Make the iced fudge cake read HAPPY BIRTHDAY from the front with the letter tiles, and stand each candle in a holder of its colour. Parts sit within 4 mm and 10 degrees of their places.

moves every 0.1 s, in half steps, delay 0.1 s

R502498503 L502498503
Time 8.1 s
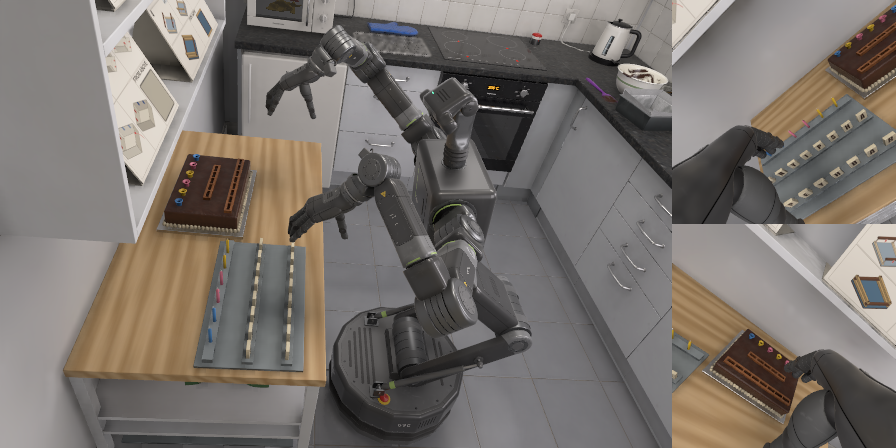C540 R493662554500600500400500498096t515488623i521606624m504606625r487607622l472604602e546647620 L517687460500600500600500502096t515512623i521394624m504394625r487393622l472396602e579677403

B501504505
B502515518
B503530535
L503500489 B503544550
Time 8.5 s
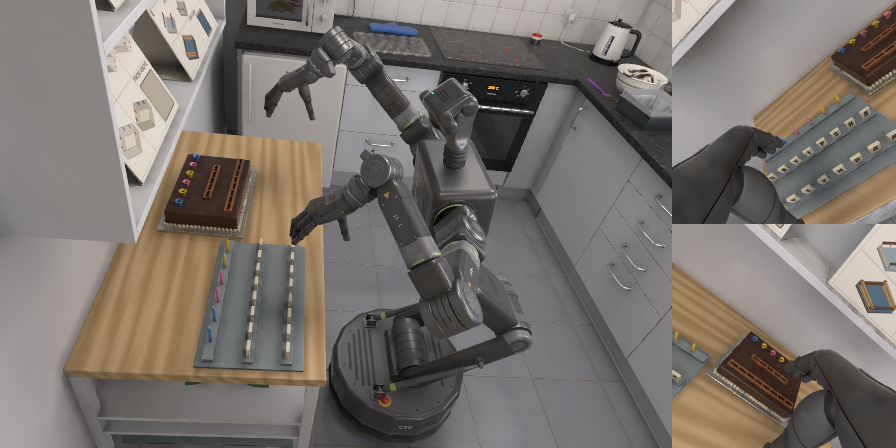C540 R492662549500600499400500495096t515488623i521606624m504606625r487607622l472604602e544647617 L519686456500600499600500505096t515512623i521394624m504394625r487393622l472396602e581677400

B504552559
B504554562
B504550558
B503541547
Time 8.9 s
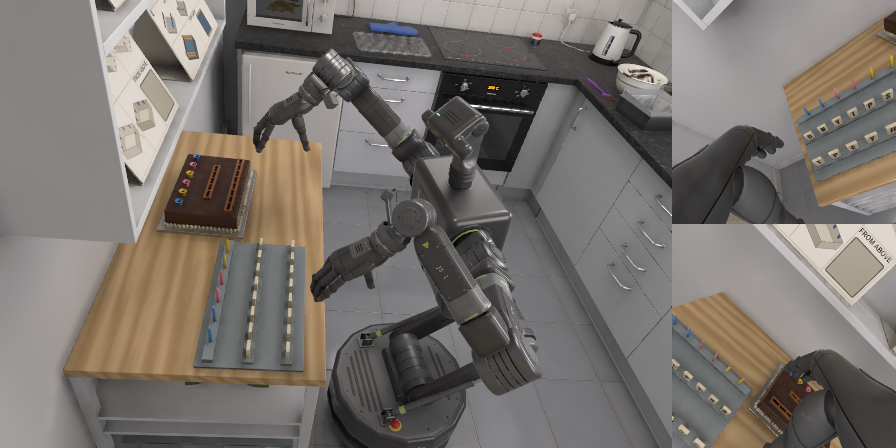C540 R491662503500600501402500479096t515488623i521606624m504606625r487607622l472604602e531647584 L533687416500600501598500521096t515512623i521394624m504394625r487393622l472396602e602677376

B503527532
B501512514
hold
hold
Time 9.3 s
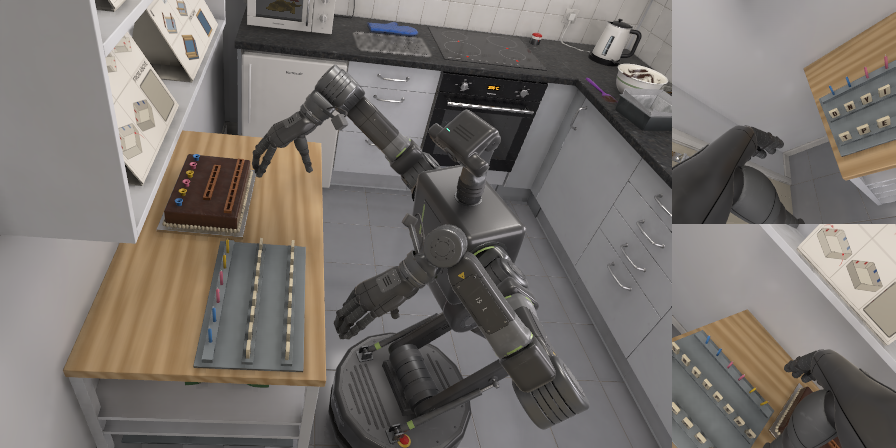C540 R493662484500600501404500471096t515488623i521606624m504606625r487607622l472604602e526647564 L542687401500600501596500529096t515512623i521394624m504394625r487393622l472396602e616676363

hold
hold
hold
hold
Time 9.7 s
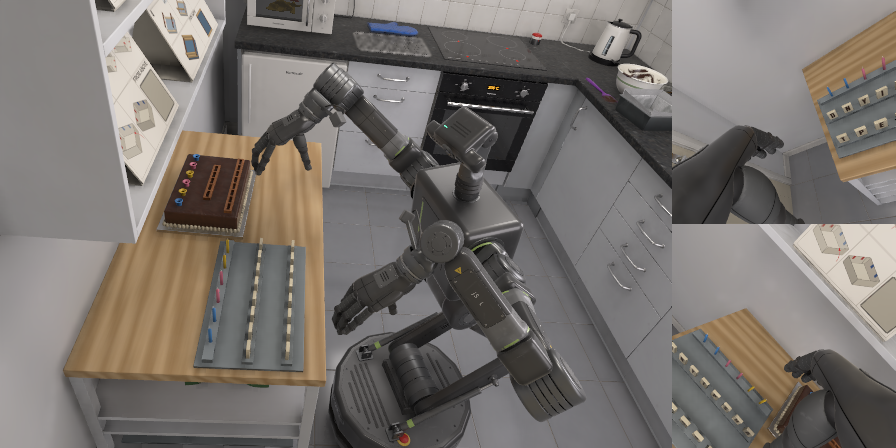C540 R493662486500600500404500471096t515488623i521606624m504606625r487607622l472604602e526647564 L541687402500600500596500529096t515512623i521394624m504394625r487393622l472396602e617677363

hold
hold
R500498504
Rr500499500 L501498502
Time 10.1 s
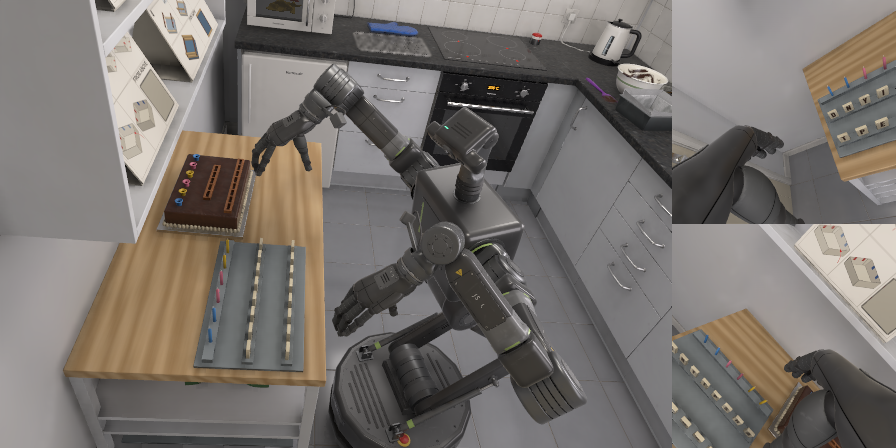C540 R493662486500600500404500472096t515488623i521606624m504606625r487607622l472604602e526647564 L541687402500600500596500529096t515512623i521394624m504394625r487393622l472396602e617677363

Ri501500500m501500500r500480501l501492504
Ri502500500m502500500r501448487l503463506
Ri502500500r502438457l507439486
Rr502460447l506448460
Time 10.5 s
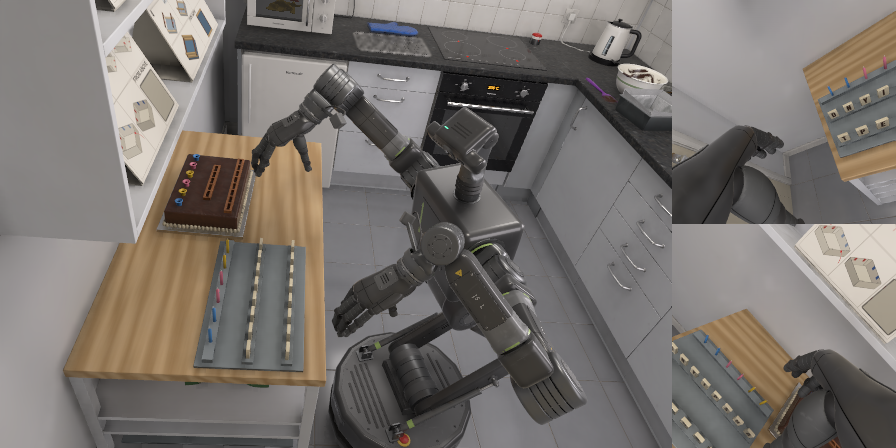C540 R493662485500600500404500471096t515488623i523605624m505606625r488566616l474578609e526647564 L541687402500600500596500529096t515512623i521394624m504394625r487393622l472396602e617677363

Rr502487462l504475456
Rr501499488l501496474
Rr500500498
R504502502t500502501i500494501m500497500r500500497l500500495 L504498500
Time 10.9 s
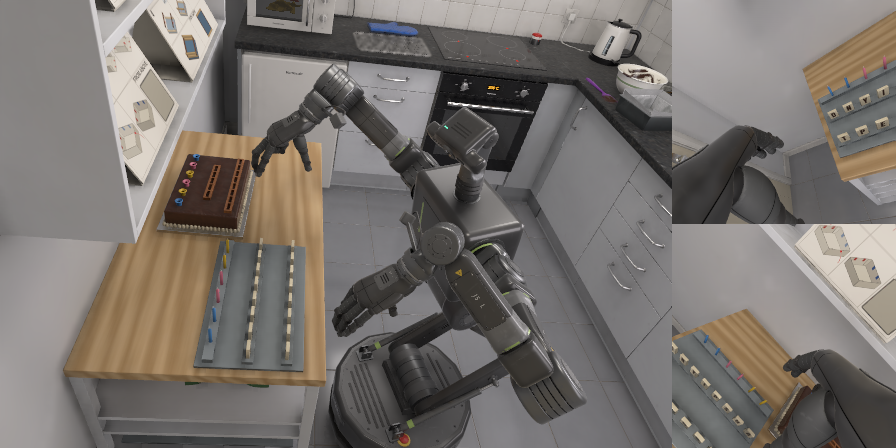C540 R493662485500600500404500471096t515488623i523606624m506606625r490540569l479539564e526647564 L541687402500600500596500529096t515512623i521394624m504394625r487393622l472396602e617677363

R507518496498502501500t500508501i500489501m500492500 L512498485500494500500
R509542485496504500500t500511501i501486501m500488500 L522496467500486500500
R512568474493508500500t500512501i501488500m500488500 L538496443500478500500
R517586466493510500500t500512500i500489500m500488500 L550496429500472500500
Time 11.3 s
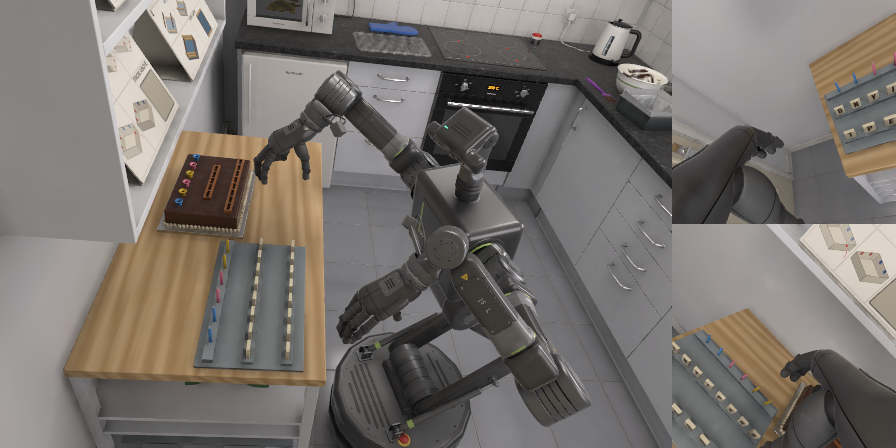C540 R494668483500600498404500473082t515497624i524592626m506596625r490540566l479539560e525649564 L544687397500600500594500534096t515512623i521394624m504394625r487393622l472396602e619678363

R519596462491510501500t500512500i500489500m500488500 L561498420500468500500
R518598461491510501500t500512500i500489500m500488500 L566498421498466501500
R516598462490510499500t500512500i500488500m501488500 L568498427498468501500
R518600461490510499500t500510500i500488500m501488500 L567496434499470498500
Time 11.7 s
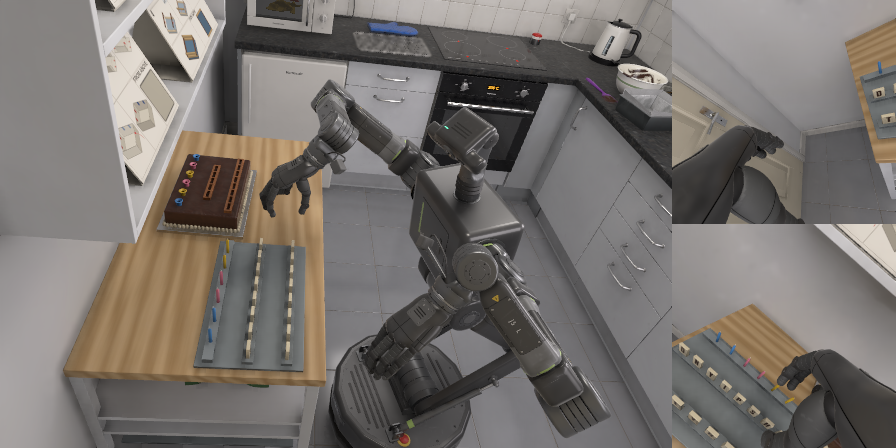C540 R497687474499600493402498480052t515512625i524578626m506581625r490540566l479539560e521655562 L556687381499600501584500554096t515512623i521394624m504394625r487393622l472396602e630684362

R518600461490510499500t500510500i500488500m500488500 L555496449499476498500
R517598463491510501500t500510500i500494500m500489500e481532462 L539496468499484498500
R517598463491510501500t500510500i500496500m500495500e482534459 L519498486500492500500
R516600462491510501500t500504500m500497500e482538452
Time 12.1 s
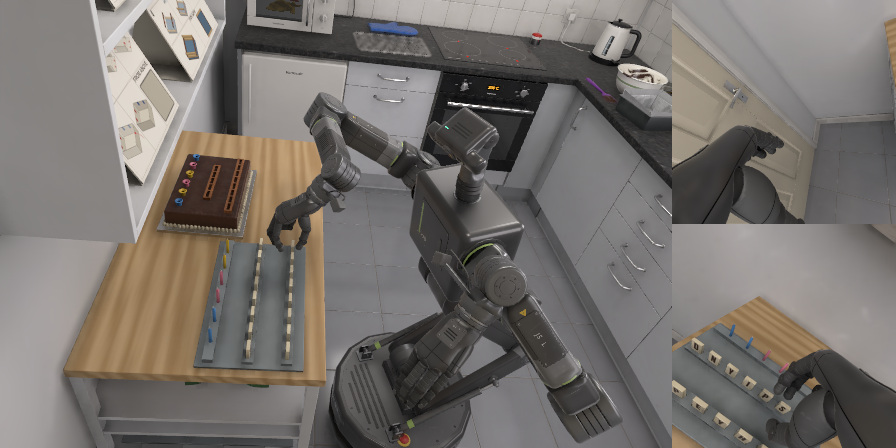C540 R501708466499599487401497488026t515525625i524566626m506566626r490540566l479539560e516662556 L566687372500600501575500566096t515512623i521394624m504394625r487393622l472396602e638689362

R516598462490512499500e482542452
R516592464490512499500t500505499i499497499m500496499r500500499l500501499
R515574472493508500500t500502500i500500499m500499500r500501500l500501500
R511552479496504500500i500501500 L502496503
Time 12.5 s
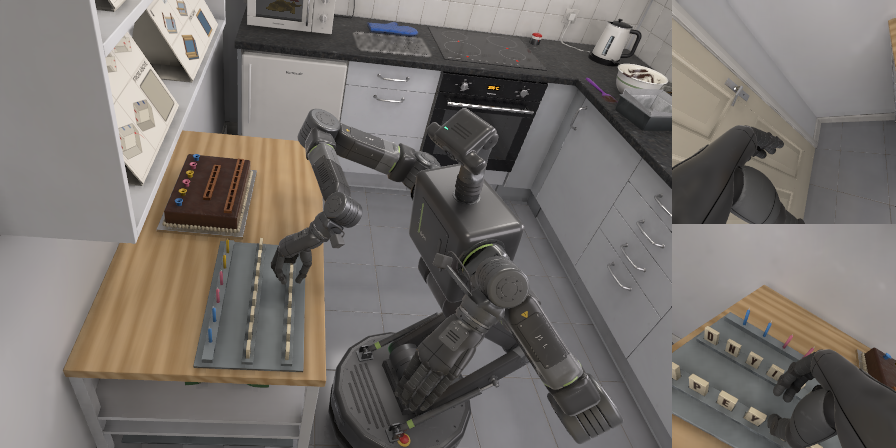C540 R504727458498598481400497495018t515530624i523563625m506563625r490540566l478539559e513670547 L566687371500600501575500566096t515512623i521394624m504394625r487393622l472396602e639690363

R506526491
R502508499
Rr500499500
hold
hold
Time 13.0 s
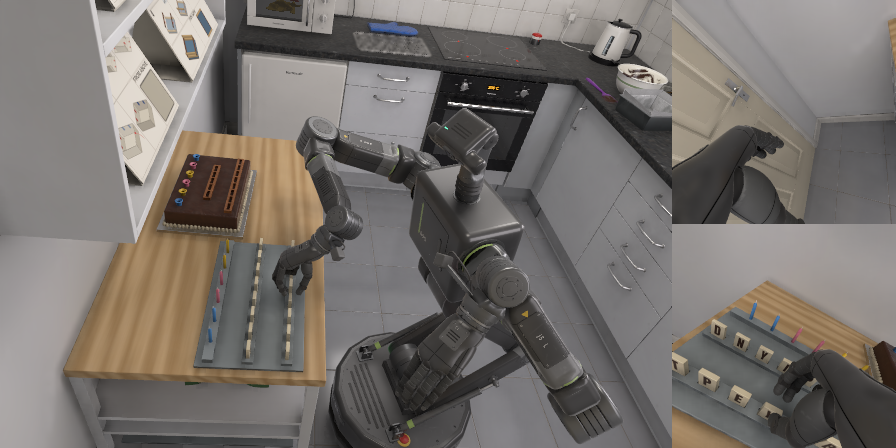C540 R504732456498598479400497496020t515529625i524565626m506564625r490540566l478540560e512674543 L566687371500600501575500566096t515512623i521394624m504394625r487393622l472396602e639689363

hold
hold
R502496503 L502496503
L503494505
R500496504
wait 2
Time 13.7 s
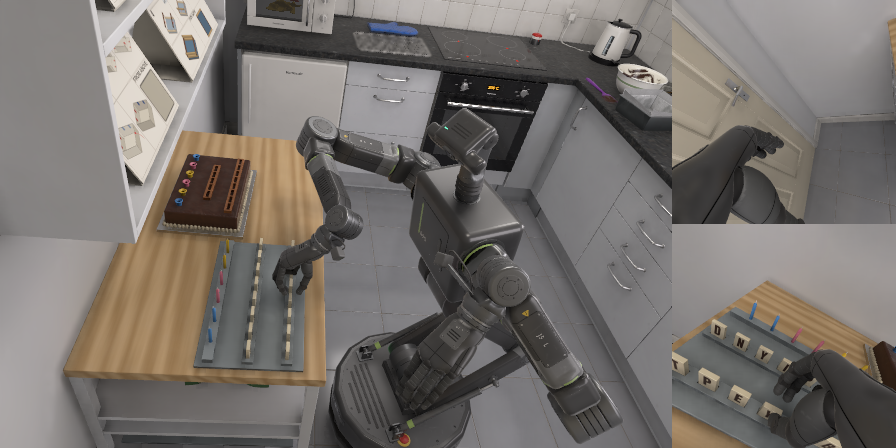C540 R504732456498598479400497496020t515529625i524565625m506564625r490540566l478540560e512674543 L567686371500600501575500566096t515512623i521394624m504394625r487393622l472396602e639689363

hold
R501514502498502501500
R500530500t500504500i500497500m500497500
R500540500t500506500i500495500m500495500
R500534500i500494500m500495500
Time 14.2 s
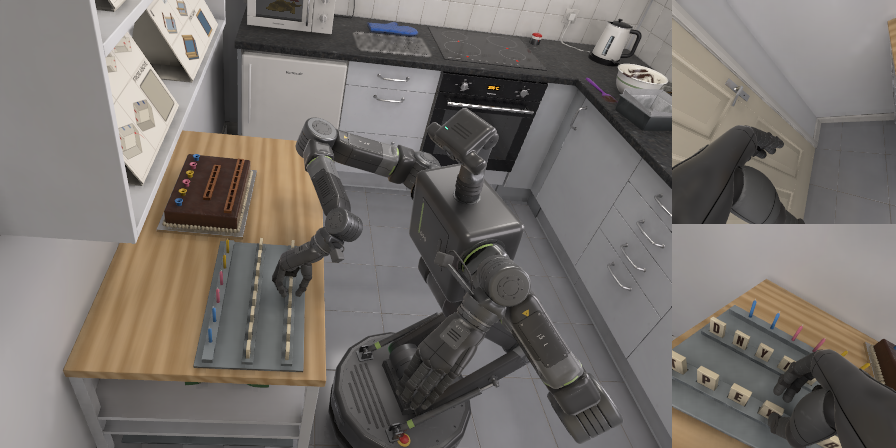C540 R504736456497598479400497497016t515531625i524563626m506562626r490540566l478540560e511677542 L567686371500600501575500566096t515512623i521394624m504394625r487393622l472396602e639689363

R501520502t500505500i500494500m500494500
Rt500505500i500494500m500494500
Rt500505500i500494500m500494500
Rt500502499i500498499m500498499
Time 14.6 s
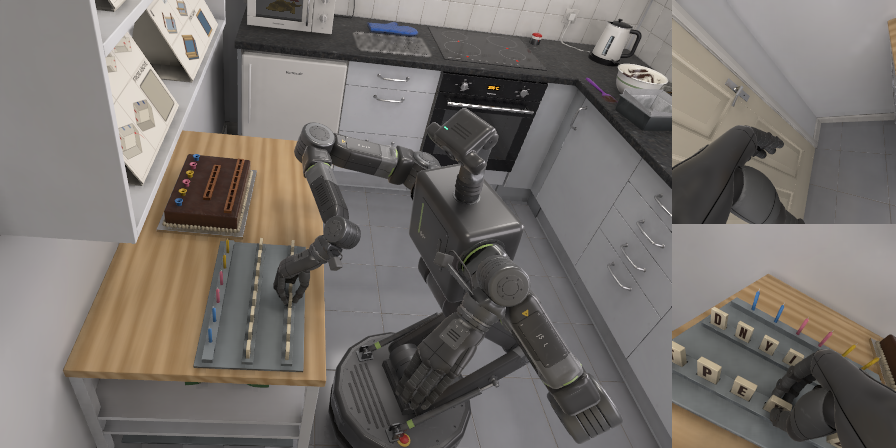C540 R504740456497598479400497497006t515536625i524557626m507557626r490540566l478540560e511678542 L566686371500600501575500566096t515512623i521394624m504394625r487393622l472396602e639689363

Rt500508497i499497498m499497498r500501499l501500499
R501496502t501514495i498495498m499495497r500500497l501500497
R501476502t502517494i498494497m499493496
R499452506t502515494i499493497r500500497l501500497
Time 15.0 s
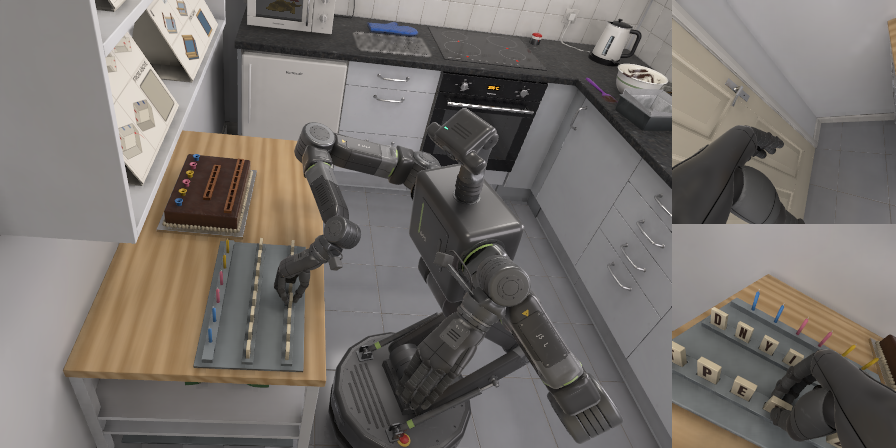C540 R504740456497598479400497497004t515537624i523556626m506556626r490540564l479540558e511678542 L566686371500600501575500566096t515512623i521394624m504394625r487393622l472396602e639689363

R488434526i499492497m500492496r500500497l500500498
R475434551r500500497l500500498
R461450576t501515495r500500497l500500498
R451470595
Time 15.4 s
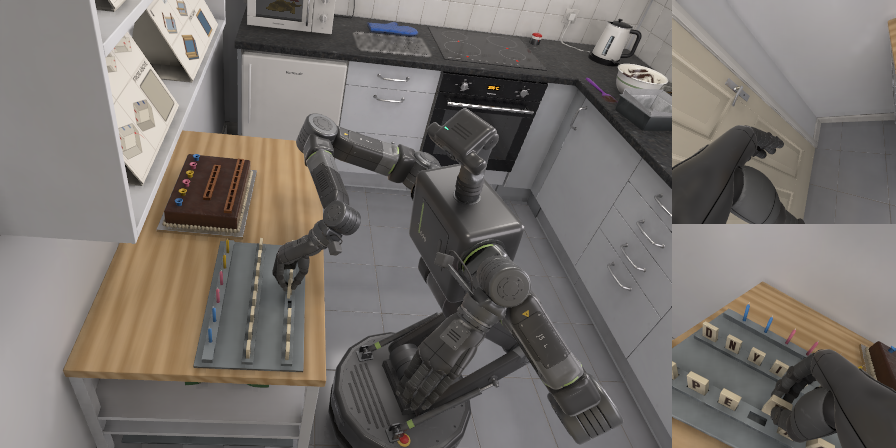C540 R502729460497598479400496497003t515537624i524555625m507555625r491540561l479540555e512673548 L567686371500600501575500566096t515512623i521394624m504394625r487393622l472396602e639689363

R447484604m499493497r500501497l500501498
R445486605
R445486605e529506602
R445486605501502502500r499501499l500501498
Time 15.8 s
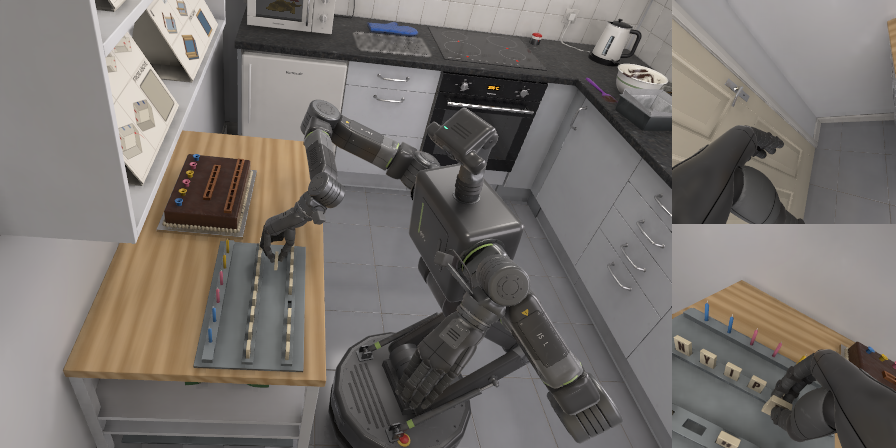C540 R491725479497598479400497497003t515537624i524555625m506556625r491541558l479541553e514674570 L566686372500600501575500566096t515512623i521394624m504394625r487393622l472396602e639689363

R445486605 L501498502
R445488605
R444486603t502515495r500501499
R444486603
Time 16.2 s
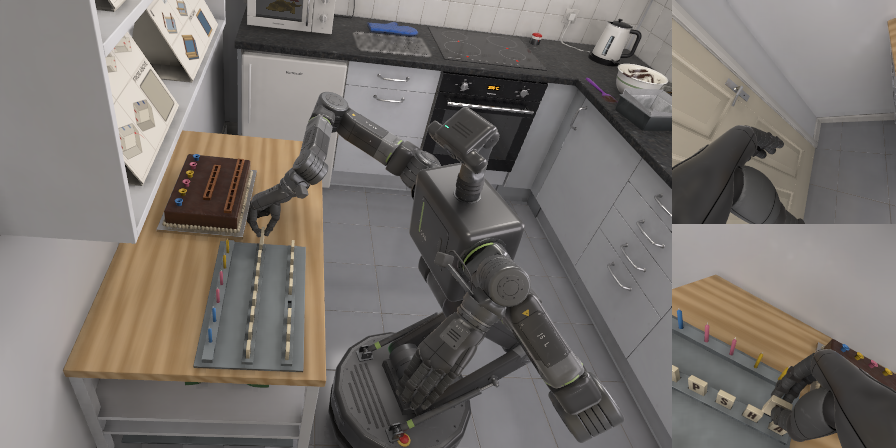C540 R480722500497598479400496498003t515537624i524555625m506556625r490541557l478541551e521676589 L567686371500600501575500566096t515512623i521394624m504394625r487393622l472396602e639689363

R445488605500502500500
R445488605
R444486606e541514547
R446486602e536510539
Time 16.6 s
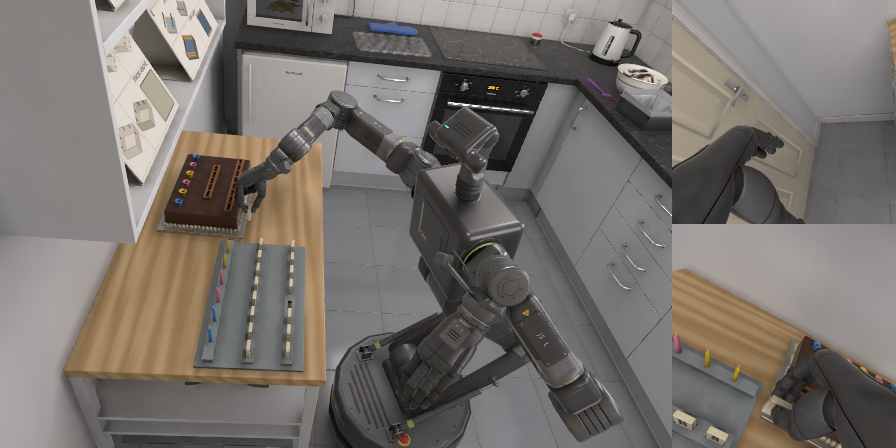C540 R467720523497598479400496499003t515538624i524555625m506556625r490542556l478542551e532681605 L567686372500600501575500566096t515512623i521394624m504394625r487393622l472396602e639689363

R446486602e533510534
R444486603e527512528
R444486603e520510521
R446486602e516508514
